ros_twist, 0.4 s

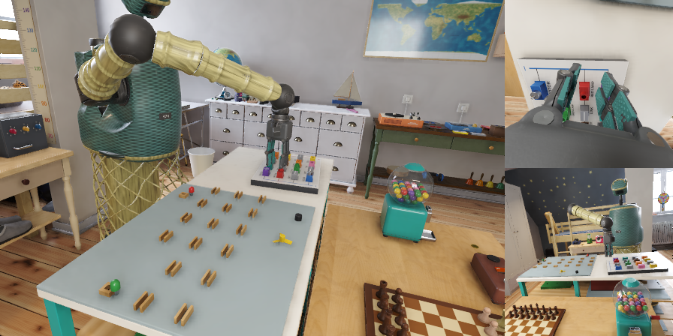R 735 100 100, 0 0 -100, -98 -17 0, 38. Base. Camera 1306 -755 441, -59 73 -34, 77 64 5

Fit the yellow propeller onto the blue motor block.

twist: {linear: {x: 0.148, y: -0.186, z: 0.001}, angular: {x: -0.01, y: 0.00, z: -0.34}}
gripper: {position: 0.038}
cmd_vel: {linear: {x: 0.000, y: 0.000}, angular: {z: 0.000}}
